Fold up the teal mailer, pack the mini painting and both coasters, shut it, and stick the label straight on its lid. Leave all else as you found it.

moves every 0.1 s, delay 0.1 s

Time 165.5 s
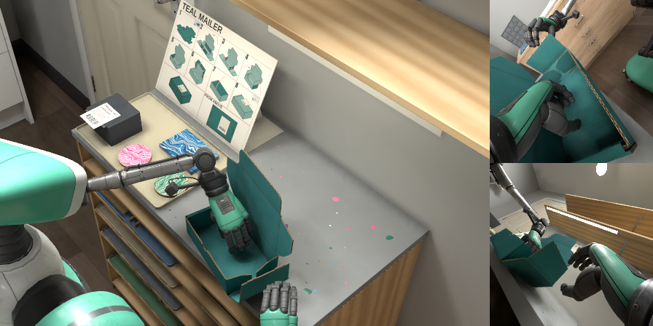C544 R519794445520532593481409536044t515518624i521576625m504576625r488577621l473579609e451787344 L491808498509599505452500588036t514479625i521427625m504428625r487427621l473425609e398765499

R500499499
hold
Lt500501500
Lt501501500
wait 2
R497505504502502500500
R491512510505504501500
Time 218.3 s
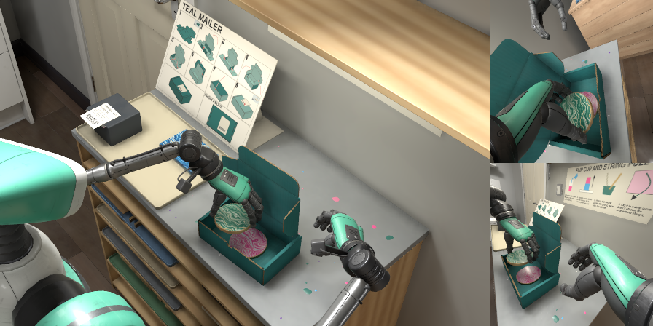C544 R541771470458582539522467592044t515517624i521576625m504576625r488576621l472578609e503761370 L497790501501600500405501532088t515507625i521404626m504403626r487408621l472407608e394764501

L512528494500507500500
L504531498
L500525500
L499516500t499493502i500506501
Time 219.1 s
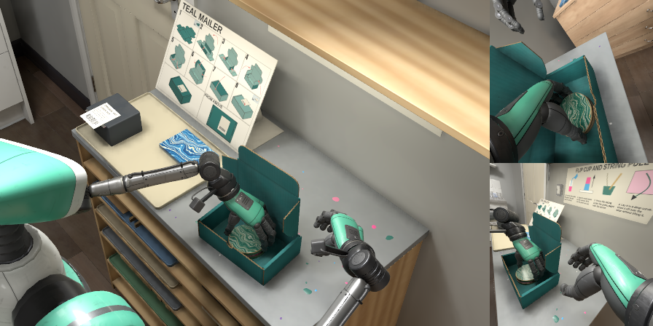C544 R541771470458582539522467592044t515517624i521576625m504576625r488576621l472578609e503761370 L503806498501600500410501543088t514507624i521404626m504403626r487408621l472407608e400766496

L500500500t501501500i500498500m500498501r500498500l500499499
Lt501501500i500498500m500497500r500497500l500498499
Lt500502499i500497500m500497500r500497500l500497499
Li500495500m500494500r500494500l500495498
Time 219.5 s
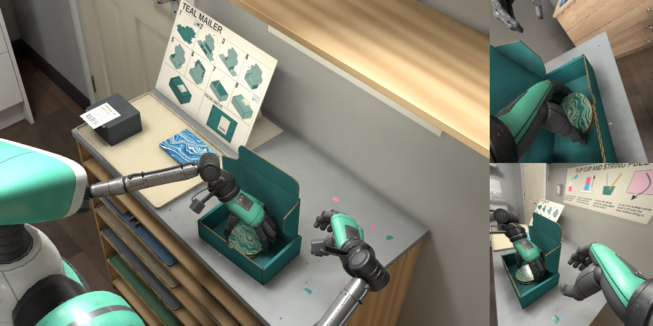C544 R541771470458582539522467592044t515517624i521576625m504576625r488576621l472578609e503761370 L503806498501600500410501543092t515509624i521402625m504401626r487406621l472406607e400766496

Lt500502499i500494499m500494500r500491500l500492496
Li500495499r500489500l500492496
Lt500502500r500493500
hold
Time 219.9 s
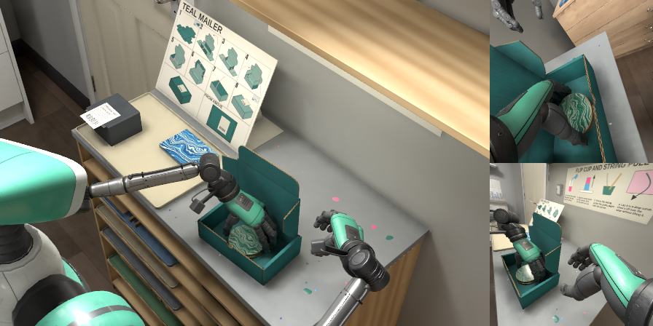C544 R541771470458582539522467592044t515517624i521576625m504576625r488576621l472578609e503761370 L503806498501600500410501543096t515511623i521395625m504394626r487397622l473399604e400766496

hold
hold
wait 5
L498486500
L496472501500498500500
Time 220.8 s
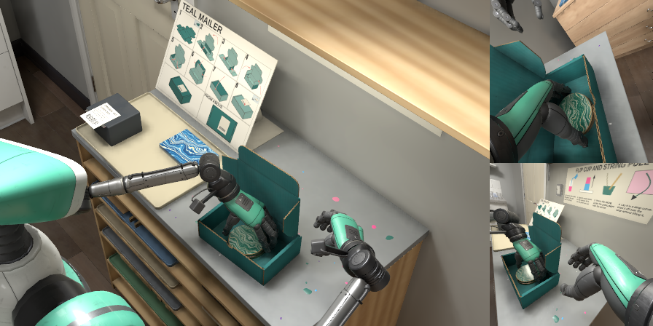C544 R541771470458582539522467592044t515517624i521576625m504576625r488576621l472578609e503761370 L503806498501600500410501543096t515512623i521395624m504394626r487394622l472395602e400766496

L490460504500494500500
L481460508500490501500
L472470515500485501500
L465483521500482501500
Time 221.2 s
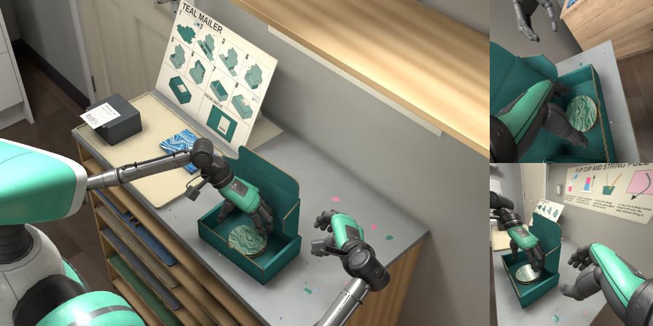C544 R541771469458582539522467592044t515517624i521576625m504576625r488576621l472578609e503761370 L499793499501600501407501536096t515512623i521395624m504394626r487394622l472395602e396764500

L462492525500480501500
L461494526500480501500
L462495527500480501500
L463495529500480500500
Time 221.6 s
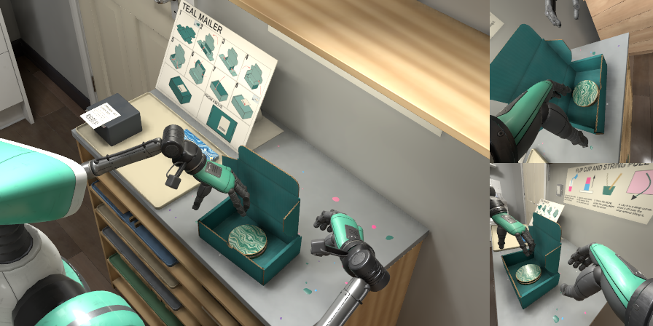C544 R541771470458582539522467592044t515517624i521576625m504576625r488576621l472578609e503761370 L484788508500600501400500509096t515512623i521395624m504394626r487394622l472395602e381766504

L467498536500480500500
L470501544500480501500
L472503549500480501500
L474503551500480501500
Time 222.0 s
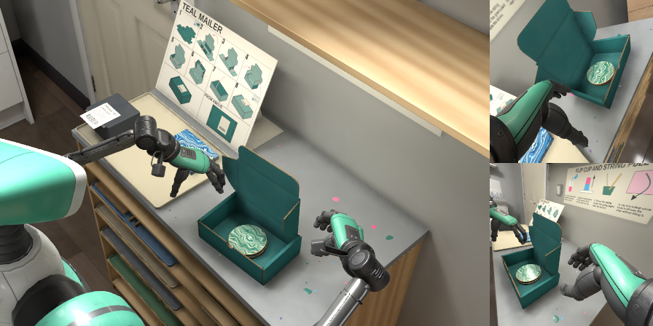C544 R541771469458582539522467592044t515517624i521576625m504576625r488576621l472578609e503761370 L470787523501600501402501481096t515512623i521395624m504394626r487394622l472395602e367765505

L476504552500481500500
L479504553500482500500
L489507554499484500500
L499508556498486500500
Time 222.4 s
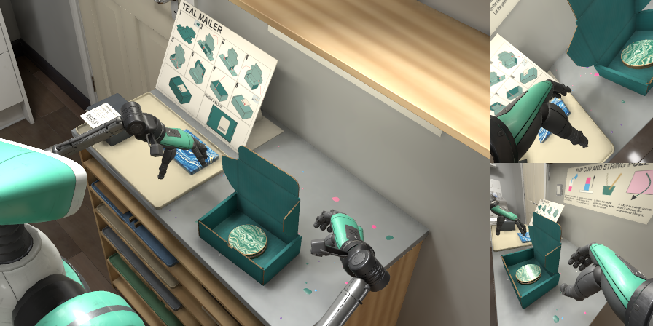C544 R541771470458582539522467592044t515517624i521576625m504576625r488576621l472578609e503761370 L461788544501600500411500455096t515512623i521395624m504394626r487394622l472395602e361763506

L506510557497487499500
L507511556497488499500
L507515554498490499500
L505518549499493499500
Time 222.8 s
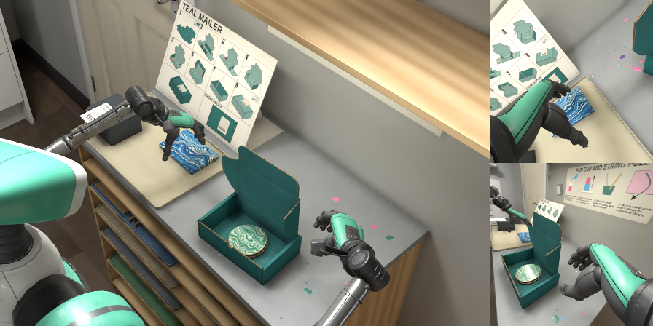C544 R541771470458582539522467592044t515517624i521576625m504576625r488576621l472578609e503761370 L461792567502600495421498439096t515512623i521395624m504394626r487394622l472395602e371760509

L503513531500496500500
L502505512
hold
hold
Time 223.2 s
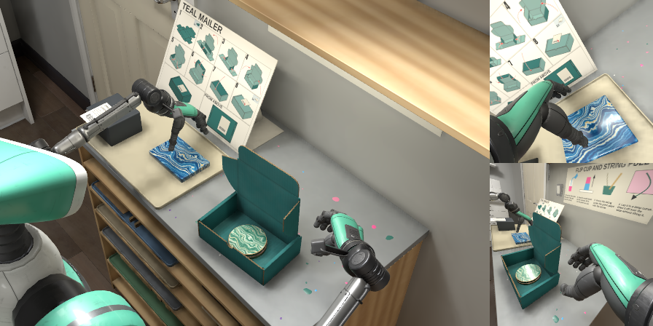C544 R541771470458582539522468592044t515517624i521576625m504576625r488576621l472578609e503761370 L462797581502600493426497433096t515512623i521395624m504394626r487394622l472395602e381756511

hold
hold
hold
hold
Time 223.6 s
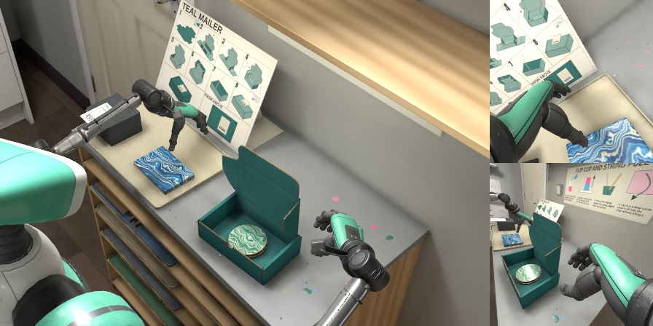C544 R541771470458582539522467592044t515517624i521576625m504576625r488576621l472578609e503761370 L462797581502600494425498433096t515512623i521395624m504394626r487394622l472395602e381756511

L489500488
L479500476500501500500
L473500469500502500500
L473499469
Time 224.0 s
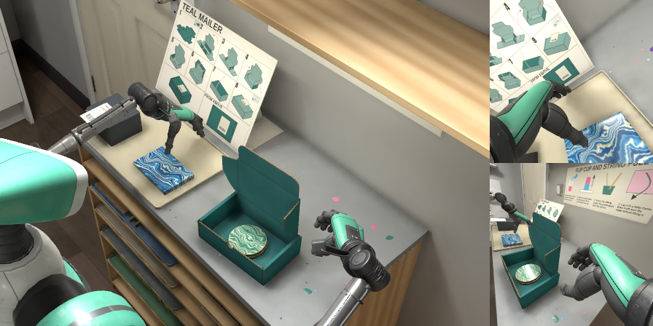C544 R541771470458582539522467592044t515517624i521576625m504576625r488576621l472578609e503761370 L459797576502600494425498434096t515512623i521395624m504394626r487394622l472395602e374759510

L473500469499502500500
L476501470499502500500e461500493
L484500481
L493499492499501500500
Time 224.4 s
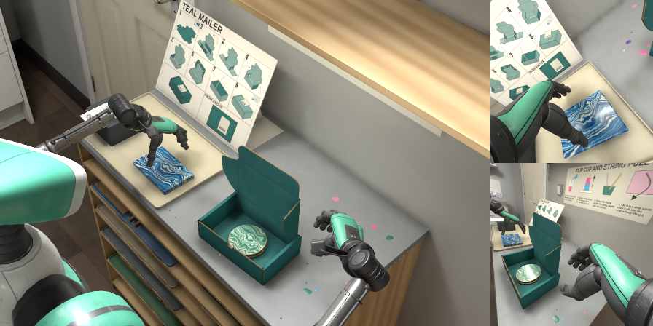C544 R541771470458582539522467592044t515517624i521576625m504576625r488576621l472578609e503761370 L448798564503600495423498436096t515512623i521395624m504394626r487394622l472395602e357762506

hold
hold
L500505500499499501500
L500510500
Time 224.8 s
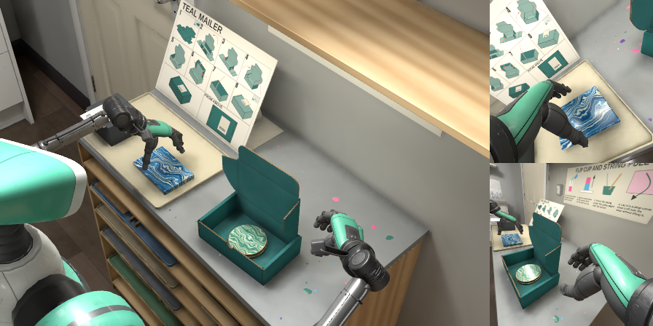C544 R541771470458582539522467592044t515517624i521576625m504576625r488576621l472578609e503761370 L446798562503600494423498436096t515512623i521395625m504394626r487394622l472395602e354761506

L500513499499499501500
L499512499499499501500
L499511499499500501500
L500510500
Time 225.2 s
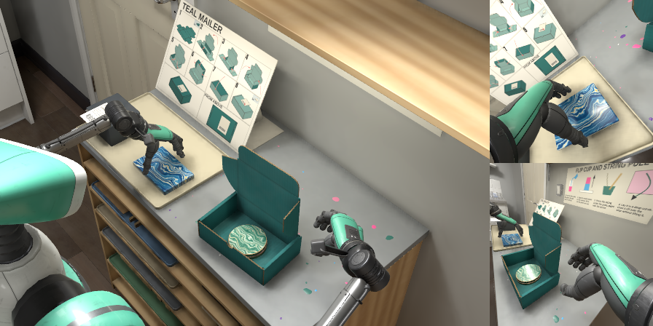C544 R541771470458582539522467592044t515517624i521576625m504576625r488576621l472578609e503761370 L446802561501600492424496435096t515512623i521395625m504394626r487394622l472395602e355763505

L500510500500500500500
L500509500
L499506499
L498502498501500499500
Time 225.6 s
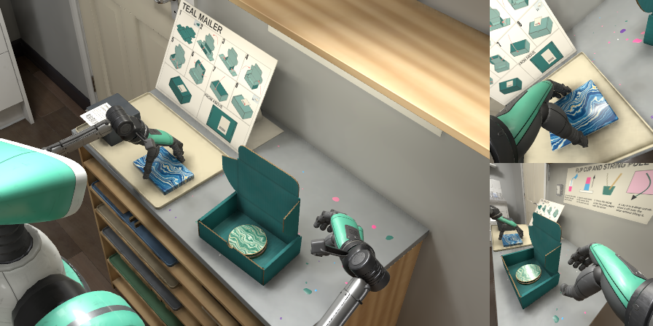C544 R541771470458582539522467592044t515517624i521576625m504576625r488576621l472578609e503761370 L446806561501600492424495435096t515512623i521395624m504394626r487394622l472395602e356764504

L498501498502500498500
L499501499503500497500
L499502499503499497500
L499501499503499497500
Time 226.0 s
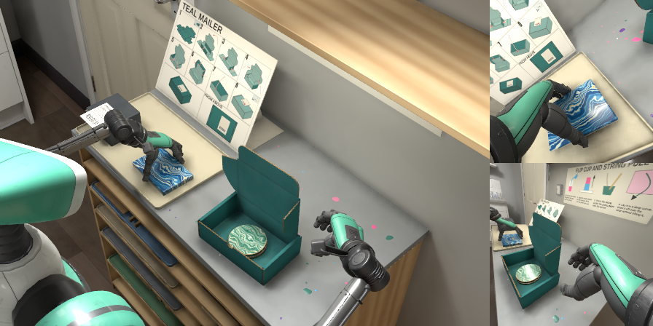C544 R541771470458582539522467592044t515517624i521576625m504576625r488576621l472578609e503761370 L446807561503600494424499435096t515512623i521395624m504394626r487394622l472395602e354764503

L499501499501500498500
L500501500
hold
Lt501499500
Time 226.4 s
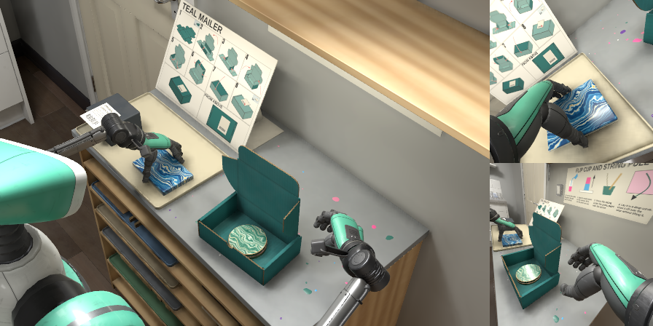C544 R541771470458582539522467592044t515517624i521576625m504576625r488576621l472578609e503761370 L446808561506600496424502435096t515513623i521394624m504394626r487394622l472395602e352765502

Lt500495502m500502500r500503500l500502501
Lm500508500r500509500l500506503
Lm500511499r500512500l500508504
Lt500494502i500501501m500499500r501500500l500502501
Lt499487503i500503501m500497500r501501500
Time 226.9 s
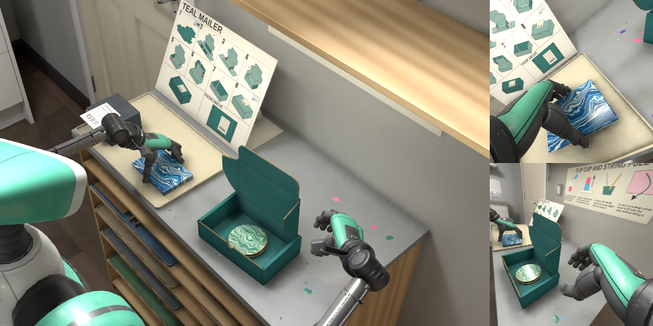C544 R541771470458582539522467592044t515517624i521576625m504576625r488576621l472578609e503761370 L446808561506600496424502435096t516514622i521395624m504399625r487400621l472402605e352765502

Lt499481504i500505501m500497500r501500500
Li500505502m500502501r500502501
Lt499487503i500507502m500504501r500504501
hold
hold
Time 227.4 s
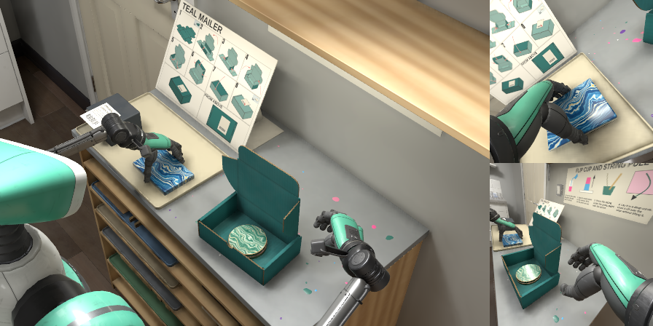C544 R541771470458582539522467592044t515517624i521576625m504576625r488576621l472578609e503761370 L446808561506600496424502435096t516509624i521394624m504395625r487395621l472400604e352765502

hold
L500499500
L500497500
L500496500
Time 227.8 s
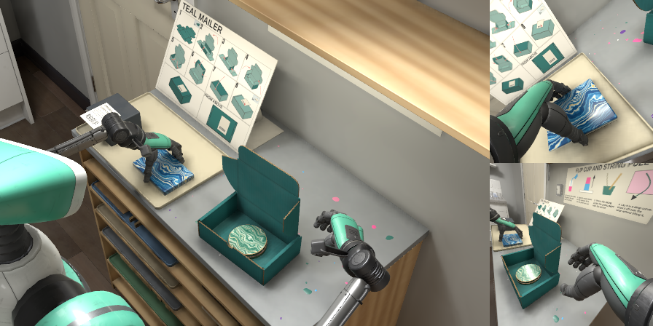C544 R541771470458582539522467592044t515517624i521576625m504576625r488576621l472578609e503761370 L446807561506600496424502435096t515510624i521395624m504396626r487396621l472400604e352765502

L500494500
L500492500
L500490500
L500488500
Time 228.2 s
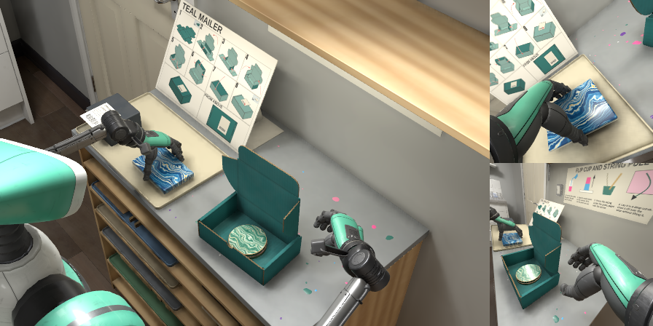C544 R541771470458582539522467592044t515517624i521576625m504576625r488576621l472578609e503761370 L446805561506600496424502435096t515510624i521395624m504396626r487396621l472400604e352764503

L500487500
L500490500t498487502m501503500
hold
L500499500
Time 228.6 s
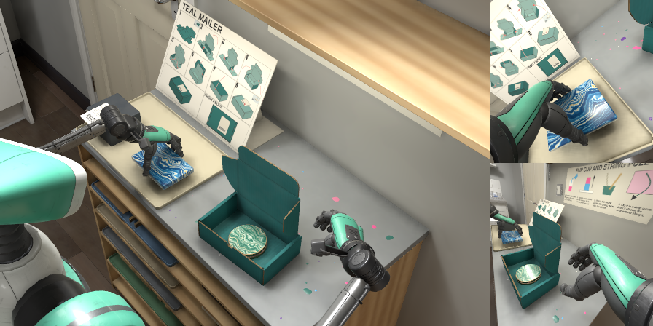C544 R541771470458582539522467592044t515517624i521576625m504576625r488576621l472578609e503761370 L446801561506600496424502435096t515510624i521395624m504396626r487396621l472400604e352763504

hold
L500498499
L501489492502498498500
L503479483503497497500
L507477474503497497500
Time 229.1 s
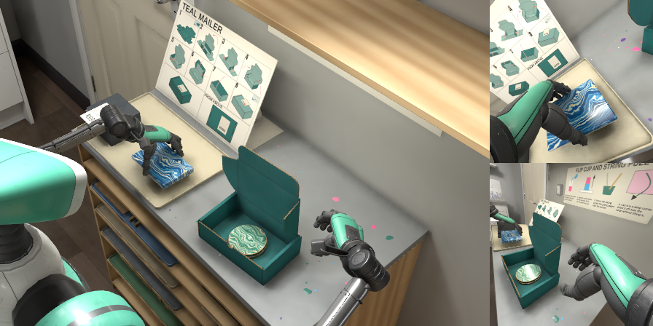C544 R541771470458582539522467592044t515517624i521576625m504576625r488576621l472578609e503761370 L446800560507600497425503434096t514510623i521395624m504396625r487396621l472400604e351763503

L512479470503497497500
L516483466504497496500t500488503
L519485463504498496500
L520487461503499496500
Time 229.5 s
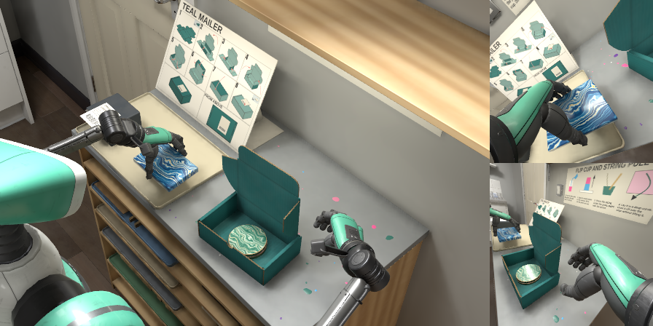C544 R541771470458582539522467592044t515517624i521576625m504576625r488576621l472578609e503761370 L451791548512599503428511431096t514510623i521395624m504396625r487396621l472400604e349765501

L520487461503499497500
L522489462503499497500
L525491464503499497500
L529494467503499497500
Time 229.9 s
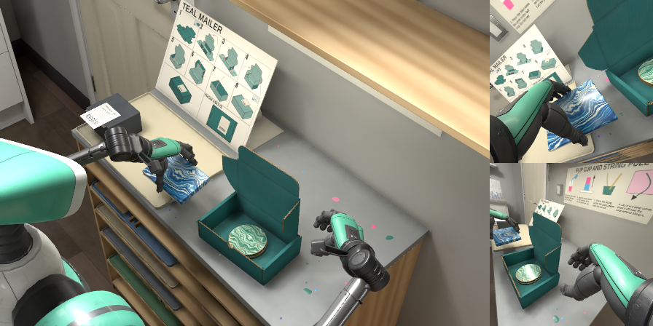C544 R541771470458582539522467592044t515517624i521576625m504576625r488576621l472578609e503761370 L459786533517598508430518430096t515510624i521396625m504396625r487396621l472400604e353769498

L532495469503500497500
L533496469503500497500
L533497469503500497500
L533497468503500496500
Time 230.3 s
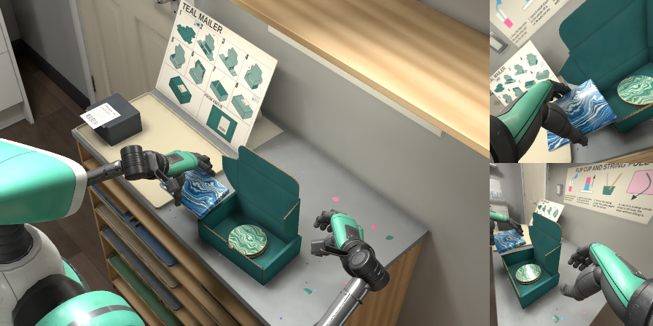C544 R541771470458582539522467592044t515517624i521576625m504576625r488576621l472578609e503761370 L472784520521597513432524431096t515510624i521396625m504396625r487396621l472400604e365775495

L532497469503500496500
L532497471503500497500
L532498473503499497500e531504490
L531499476
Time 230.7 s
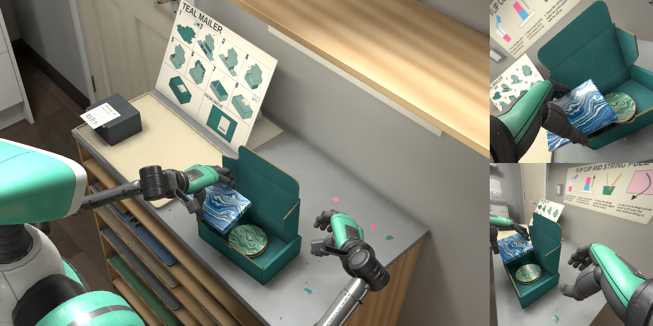C544 R541771470458582539522467592044t515517624i521576625m504576625r488576621l472578609e503761370 L486783508526595517434530432096t515510624i521396625m504396625r487396621l472400604e378779489

L530500479502500498500
L530500480502501498500t501488503i499505502m500502501r501505501
L528502482502500497500
L519507489502500498500
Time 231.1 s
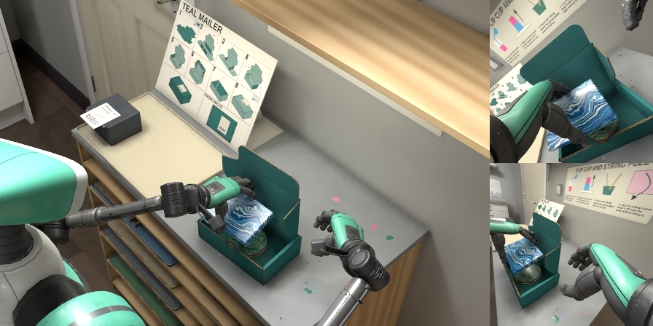C544 R541771470458582539522467592044t515517624i521576625m504576625r488576621l472578609e503762370 L499783499528594520435534432096t515510624i521395624m504396625r487396621l472400604e390779485

L509513498
L502515503500500500500
L501515503498500501500t498489502m500503500
L501514502
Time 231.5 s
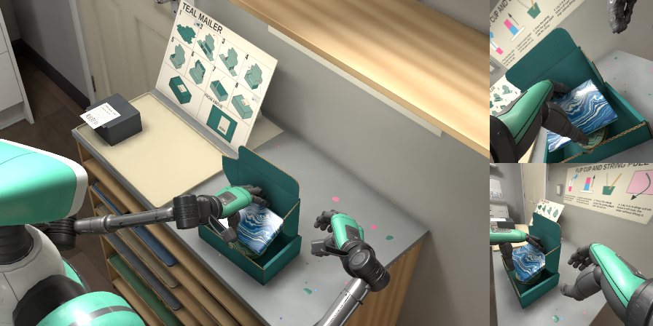C544 R541771470458582539522467592044t515517624i521576625m504576625r488576621l472578609e503762370 L504787497529593522435536433096t516510624i521395624m504396626r487397621l472400604e393779482

L501513501498500502500
L500513500497500502500
L500512500497500503500e501498502
L500511501496500503500e502496505
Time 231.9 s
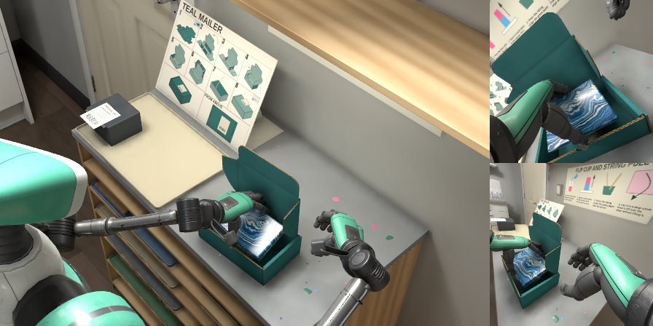C544 R541771470458582539522467592044t515517624i521576625m504576625r488576621l472578609e503762370 L505793497527595518434532432096t516510623i521395625m504396626r487397621l472400604e393780482

L500510501496500504500e503495507
L501509501496500504500e504495507
L501509501496500504500e505494507
L501508501496500504500
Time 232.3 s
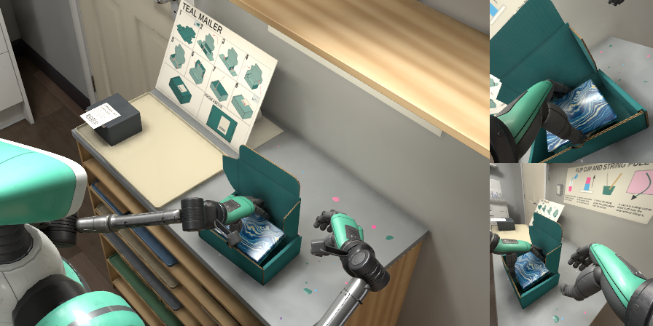C544 R541771470458582539522467592044t515517624i521576625m504576625r488576621l472578609e503762370 L505798498522597513433525430096t515510623i521395625m504396626r487397621l472400604e394778484

L500508501496500504500t499491502i500504501m500501500r500503501
L500505500497500503500t500497501i500501501r500501500
L500502500t500501500i500499500m500499500r500499500
Lt500502500m500499500r500499500
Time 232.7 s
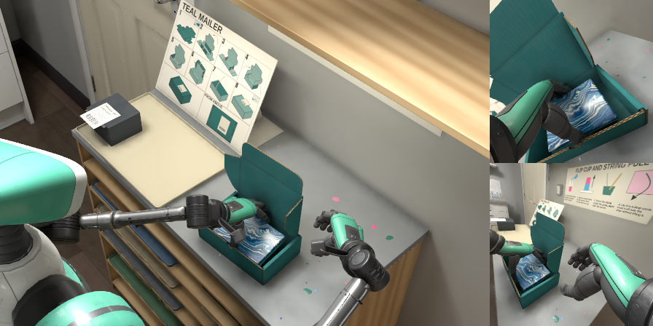C544 R541771470458582539522467592044t515517624i521576625m504576625r488576621l472578609e503762370 L505800498517598509432518429096t516510624i521395624m504396626r487396621l472400604e396777485

Lt500503499i500499500r500499500
Lt500504499r500498500
hold
Lt500505498
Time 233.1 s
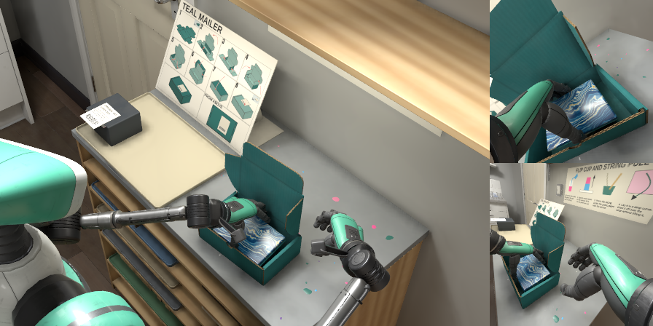C544 R541771470458582539522467592044t515517624i521576625m504576625r488576621l472578609e503762370 L505800498517598509432518429096t516510624i521393624m504395626r487394621l472400604e396777485

Lt500506498
Lt500506498
Lt500507498i500499500m500499500
hold
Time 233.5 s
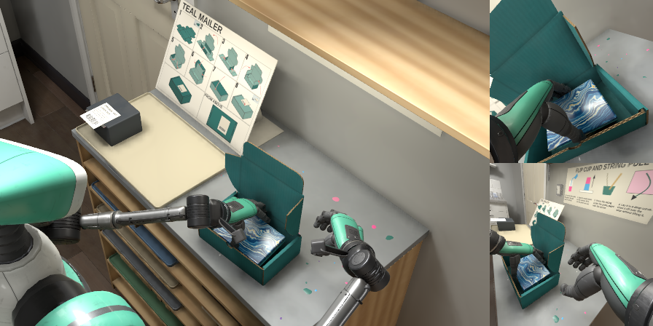C544 R541771470458582539522467592044t515517624i521576625m504576625r488576621l472578609e503762370 L505801498517598509432518429096t515511624i521394624m504395626r487393621l472400604e396777485

Lt501508498
Lt501508497
hold
Lt501509497
hold
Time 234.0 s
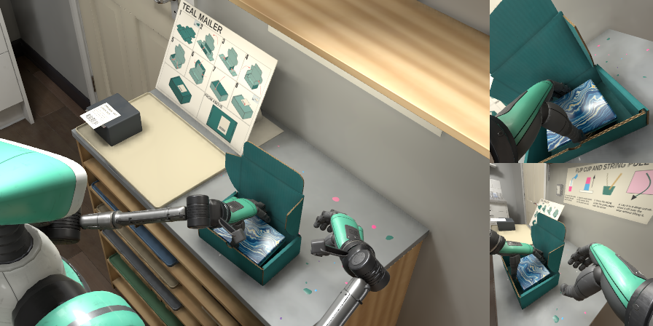C544 R541771470458582539522467592044t515517624i521576625m504576625r488576621l472578609e503762370 L505801498517598509432518429096t515512623i521393624m504395626r487393621l472400604e396777485

Lt501509496
Lt501510496m500498499
hold
Lm500497499
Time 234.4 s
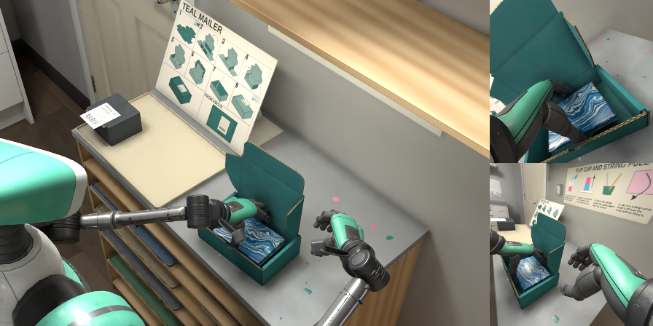C544 R541771470458582539522467592044t515517624i521576625m504576625r488576621l472578609e503762370 L505800498517598509432518429096t516513623i521393624m504397626r487393621l472400604e396777485

Rt500497500i500503500m500503500r500504500l501504500 Lm500496499
Rt500491500i500509500m500509500r500509500l501509500 L499499500500500499500t501510496
Rt500486500i500514500m500514500r500514500l500513499 L499497500502501498500m500495499
Rt500483500i500517500m500517500r500517500l500514497 L499496500503501497500
Rt500482500i500518500m500517500r500517500l500514495 L499494499503500497500m500493499
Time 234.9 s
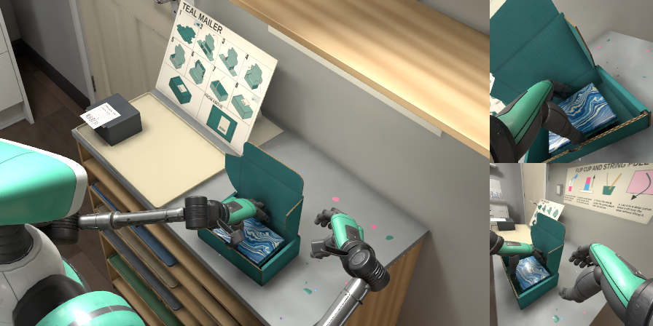C544 R541771470458582539522467592065t515507625i521587625m504587625r488587622l472590609e503762370 L505800498519598511432521430096t516515622i521394624m504398626r487393621l472400604e395777485

Rt500482498m500518499r500515500l500514493 L498492499503500497500
Rt500483494i500516495m500518496r500517496l500512493 L498490499503500497500m499493499
Rt500484493i500517492m500517493r500514495l500513491 L499489499503500497500t500506497
Rt499488493i500515492m500512493r500511494 L499487499504500496500t500504498
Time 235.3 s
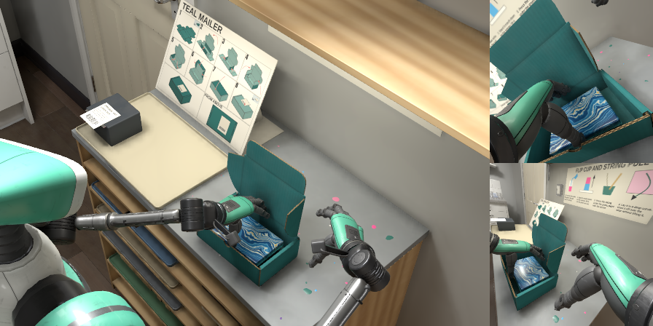C544 R541771470458582539522467592096t515485622i521607623m504609623r488608620l473605602e503762370 L504797498524596515433527431096t516518621i521393624m504393626r487393621l472400604e393778485

Ri500508495m500507496r500508495 L499485499504500496500t500502499m500497499
Rt500497497 L499483499504500496500t500500499m500498499
L499481499504500496500m500499499
R498500499499501499500l499504497 L498478498504500497500
